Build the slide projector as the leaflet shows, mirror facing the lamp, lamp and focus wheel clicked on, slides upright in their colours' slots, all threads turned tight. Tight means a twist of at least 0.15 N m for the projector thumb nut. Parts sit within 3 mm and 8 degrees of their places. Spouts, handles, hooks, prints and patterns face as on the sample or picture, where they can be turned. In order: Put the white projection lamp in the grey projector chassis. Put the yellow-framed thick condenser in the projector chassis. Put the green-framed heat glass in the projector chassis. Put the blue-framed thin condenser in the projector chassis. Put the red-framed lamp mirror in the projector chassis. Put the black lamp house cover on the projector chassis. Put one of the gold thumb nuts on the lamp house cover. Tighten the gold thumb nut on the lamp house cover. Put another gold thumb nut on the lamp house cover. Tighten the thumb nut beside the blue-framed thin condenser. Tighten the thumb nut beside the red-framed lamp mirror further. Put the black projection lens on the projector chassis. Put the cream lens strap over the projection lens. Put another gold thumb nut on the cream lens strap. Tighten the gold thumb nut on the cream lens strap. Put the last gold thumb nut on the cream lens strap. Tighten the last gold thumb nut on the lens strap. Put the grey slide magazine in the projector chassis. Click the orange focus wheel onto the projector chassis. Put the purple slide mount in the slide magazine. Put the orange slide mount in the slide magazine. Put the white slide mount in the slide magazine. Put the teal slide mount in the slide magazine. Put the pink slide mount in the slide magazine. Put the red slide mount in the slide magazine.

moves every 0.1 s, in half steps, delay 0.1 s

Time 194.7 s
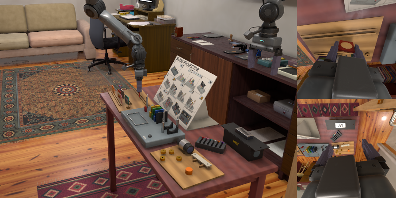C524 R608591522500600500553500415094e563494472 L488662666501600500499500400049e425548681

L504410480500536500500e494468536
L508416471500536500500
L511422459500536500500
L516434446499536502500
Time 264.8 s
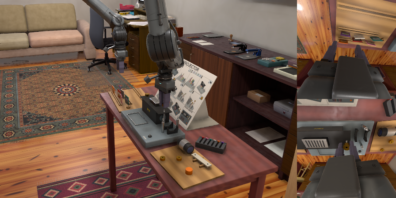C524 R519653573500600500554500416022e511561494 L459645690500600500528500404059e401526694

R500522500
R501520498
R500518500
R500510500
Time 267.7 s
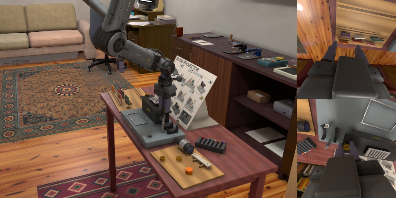C524 R520657573500600500427500568022e465562517 L459645690500600500528500404059e401526694

R498502499500444500500
R500500500500418500500
R500500500502402501500e546506447
R500500500502396501500
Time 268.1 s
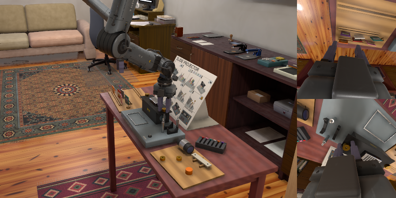C524 R519658573500600499407500536028e470563511 L459645690500600500528500404059e401526694

R501498498500394500500
R501498503502394501500
R500500500502396501500e552500468
R500500500500396500500
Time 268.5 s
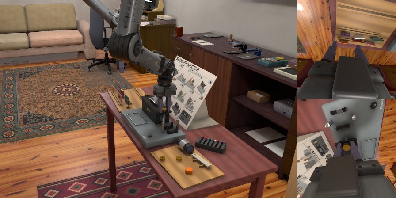C524 R519658573500600500414500449028e484563499 L459645690500600500528500404059e401526694

R503500499500396500500
R499500502502396501500
R499500502502396501500e564496487
R500500500500396500500
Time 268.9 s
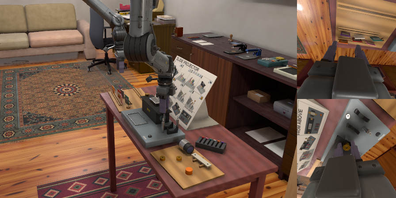C524 R519658573501600500468501405028e494563496 L459645690500600500528500404059e401526694

R503500499500396500500
R499500502499396502500
R499500502499396502500
R502500501500396500500e575488512
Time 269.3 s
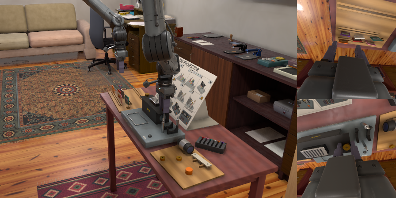C524 R519658573500600500546500411028e509562495 L459645690500600500528500404059e401526694

R501500498500396500500
R500500500500396500500
R497500501500396500500
R500500500500396500500
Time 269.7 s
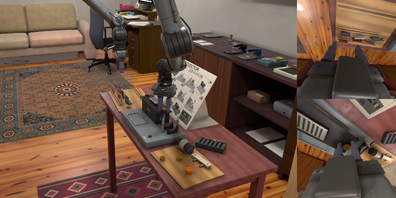C524 R519658573500600501598500481028e528557499 L459645690500600500528500404059e401526694

R502500501499394502500
R500500500499394502500
R500500500500396500500e555478534
R500500500500396500500
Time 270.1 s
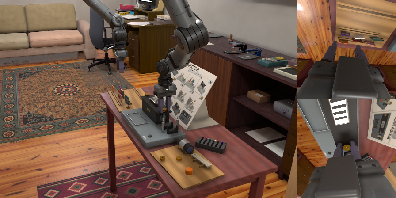C524 R519658573499600500582500558028e540553505 L459645690500600500528500404059e401526694

R502500501500396500500
R497500501500396500500
R498500499500398500500
R500500500500410500500
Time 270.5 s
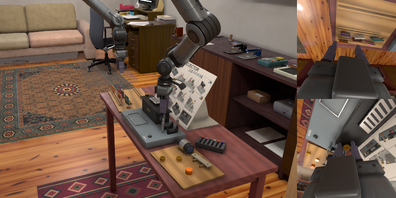C524 R519658573500600500516500599028e549548513 L459645690500600500528500404059e401526694

R502500501500428500472
R499500502500456500500
R499500502500486500500
R498500499500524500500
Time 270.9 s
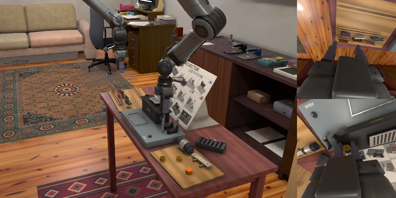C524 R519658573500600500472500596023e552546517 L459645690500600500528500404059e401526694

R500500500500558500500
R500500500499584502500e475516472
R499500502502600501500
R499500502500604500500
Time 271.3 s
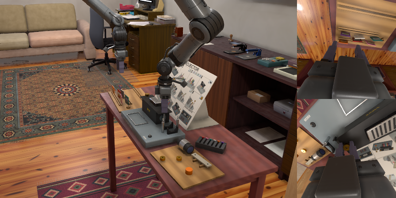C524 R519658573500600500509500600021e549548513 L459645690500600500528500404059e401526694

R500500500500604500500
R500500500500606500500
R500500500500606500500
R500500500500604500500e452518474
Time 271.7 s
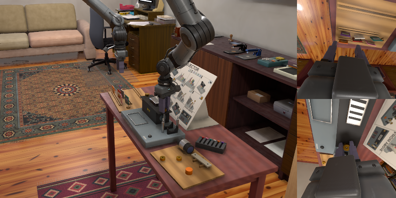C524 R519658573500600500578500563021e539553505 L459645690500600500528500404059e401526694

R500500500500604500500
R500500500500606500500
R500500500500606500500
R498500499500604500500
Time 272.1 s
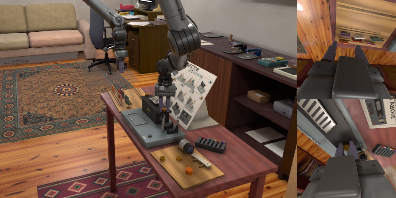C524 R519658573500600500597500477021e524559498 L459645690500600500528500404059e401526694

R498500499500604500500e437516485
R498500499500606500500
R497500501500606500500
R497500501502604501500
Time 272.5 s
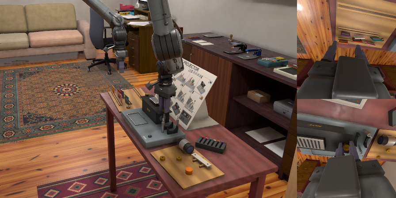C524 R520658573501600500551500414021e509562495 L459645690500600500528500404059e401526694

R497500501501604503500e430506501
R497500501501604503500
R497500501500606500500
R497500501500606500500
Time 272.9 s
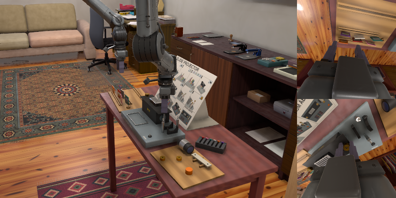C524 R520658573500600500484500401021e497563495 L459645690500600500528500404059e401526694

R499500502500604500500e440502519
R499500502500604500500
R499500502502606501500
R499500502502606501500e445500533
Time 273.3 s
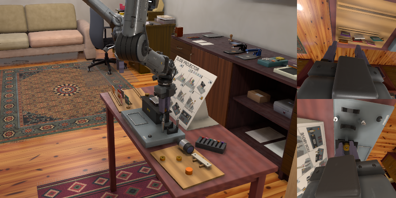C524 R519658573500600500412500452021e480563501 L459645690500600500528500404059e401526694

R499500502500604500500
R499500502499604502500
R499500502499602502500e450494553
R499500502500590500500
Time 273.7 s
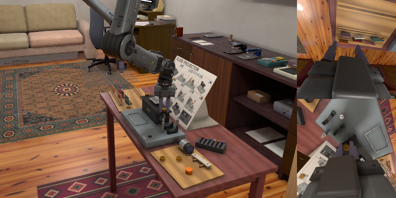C524 R519658573500600500405500530021e470563511 L459645690500600500528500404059e401526694

R499500502500572500500
R500500500500540500500
hold
hold
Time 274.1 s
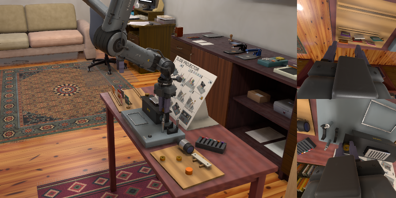C524 R519658573500600500426500568021e465561517 L459645690500600500528500404059e401526694

R500500500500502500510
R500500500500498500508
R500500500500474500500e513502479
R500500500502444501500
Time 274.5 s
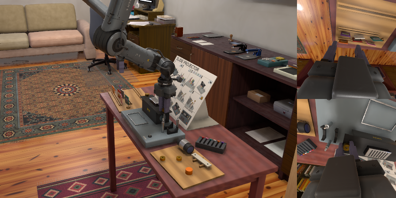C524 R519658573500600500427500568021e465561517 L459645690500600500528500404059e401526694

R500500500502418501500
R501498503500400500500e551508445
R501500503500394500500
R502500501500394500500
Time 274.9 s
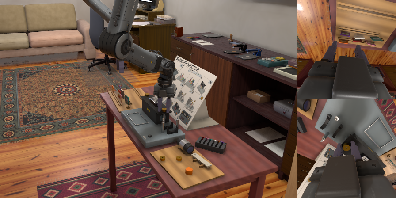C524 R519658573500600499400500507029e476563505 L458645690500600500528500404059e401526694

R499500502502396501500e551500461
R500498500502396501500
R500498500502394501500
R499500502502396501500
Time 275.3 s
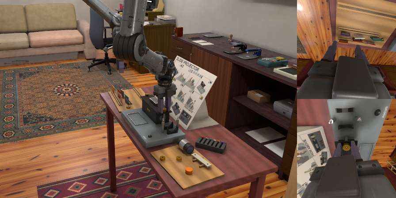C524 R519658573500600500419500441029e485563499 L459645690500600500528500404059e401526694

R499500502500396500500
R502500501500396500500e567498489
R502500501500396500500
R500500500500396500500
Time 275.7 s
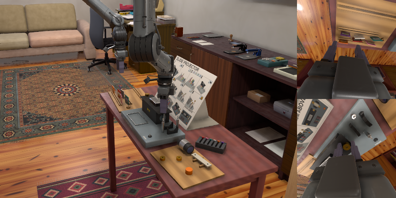C524 R519658573501600500497500400029e502562495 L459645690500600500528500404059e401526694

R497500501501396503500
R500500500499396502500e572490508
R502500501500396500500
R503500499500396500500
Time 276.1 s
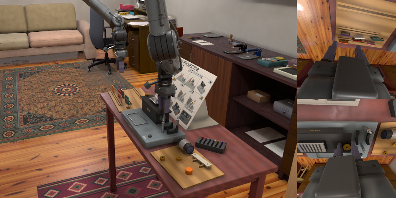C524 R519658573500600500570500429029e518560496 L459645690500600500528500404059e401526694

R498500499500396500500
R499500502500394500500
R502500501499394502500
R500500500499396502500
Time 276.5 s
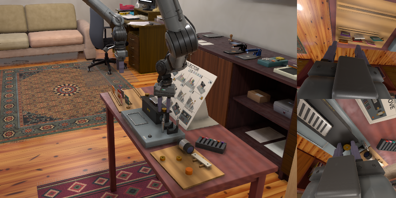C524 R519658573500600501600500502029e532556501 L459645690500600500528500404059e401526694

R500500500500396500500e557478530
R500500500500396500500
R502500501500396500500
R497500501500394500500
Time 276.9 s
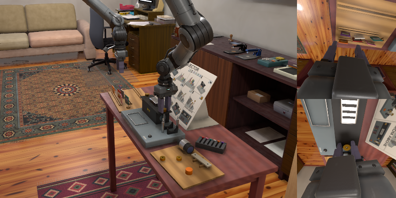C524 R520658573500600500569500573029e543552507 L459645690500600500528500404059e401526694

R497500501500396500500
R500500500500398500500
R503500499500410500500e535476536
R500500500500428500472
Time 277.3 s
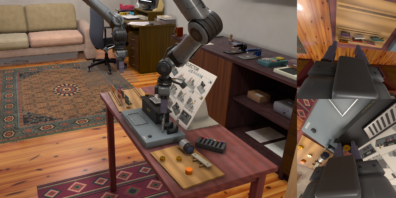C524 R519658573500600500506500600029e549548513 L459645690500600500528500404059e401526694

R499500502500458500500
hold
R500500500500524500500
R500500500500558500500
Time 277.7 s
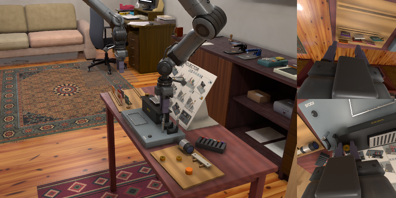C524 R519658573500600500471500596022e553545517 L459645690500600500528500404059e401526694

R500500500500584500500
R500500500500598500500
R500500500500604500500
R500500500502606501500e462520467
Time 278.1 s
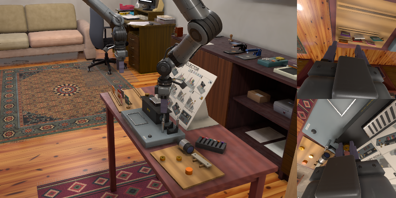C524 R519658573500600500538500593021e544551509 L459645690500600500528500404059e401526694

R500500500502606501500
R500500500500606500500
R500500500500606500500
R500500500500604500500
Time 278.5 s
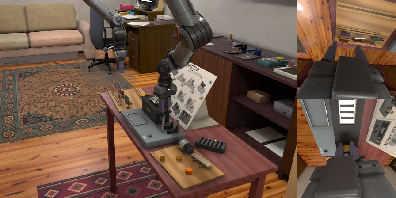C524 R519658573500600500593500537021e534555502 L459645690500600500528500404059e401526694

R500500500499604502500
R498500499499606502500
R498500499500606500500e441516480
R498500499500606500500
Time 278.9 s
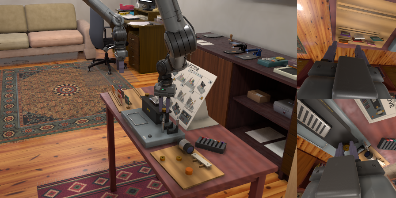C524 R519658573500600500591500458021e521559497 L459645690500600500528500404059e401526694

R498500499500604500500
R497500501502604501500
R499500502502606501500
R499500502499604502500e432508502
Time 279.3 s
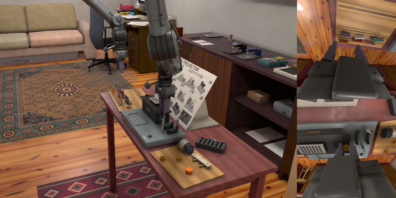C524 R519658573500600500542500409021e509562495 L459645690500600500528500404059e401526694

R499500502499604502500
R500500500500606500500
R500500500500606500500
R500500500500604500500
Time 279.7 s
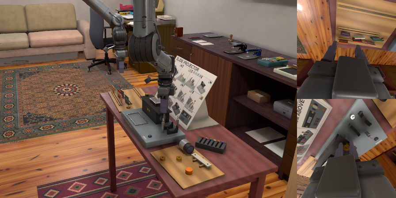C524 R519658573500600500454500411021e490563497 L458645690500600500528500404059e401526694

R500500500500604500500e445500523
R500500500500604500500
R500500500500604500500
R500500500500606500500e447498539
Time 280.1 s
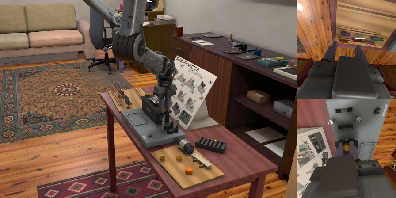C524 R519658573500600500404500471021e478563503 L459645690500600500528500404059e401526694

R500500500500606500500
R500500500500602500500
R500500500500588500500e459494548
R498500499500570500500
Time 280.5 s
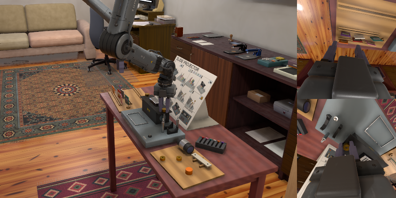C524 R519658573500600500408500539021e470562511 L459645690500600500528500404059e401526694

R498500499500540500500
hold
hold
R498500499500502500510
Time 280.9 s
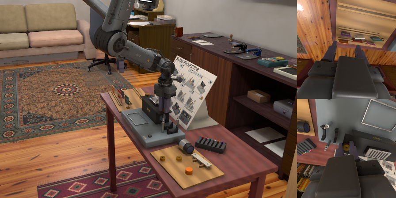C524 R519658573500600500427500568021e465561517 L459645690500600500528500404059e401526694

R498500499500498500508
R500500500500472500500
R499500502500442500500e529506462
R504498506503416499500
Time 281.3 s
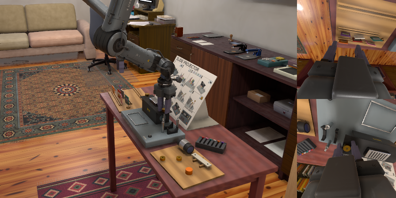C524 R519658572500600499422500563029e466562516 L458645690500600500528500404059e401526694

R503498503502400501500
R499500502500394500500e553506451
R501500503500394500500
R500500500502394501500
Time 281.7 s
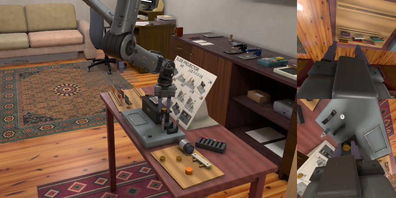C524 R519658573500600500400500497029e476563505 L458645690500600500528500404059e401526694

R499498502502394501500e554500468
R499498502502396501500
R504500502500396500500
R499500502500396500500e563498485
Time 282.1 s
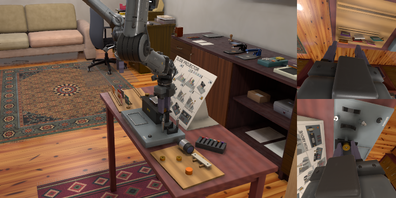C524 R519658573500600500433500426029e488563498 L459645690500600500528500404059e401526694

R500500500502396501500
R500500500501396503500
R500500500499396502500e569494500
R499500502500396500500
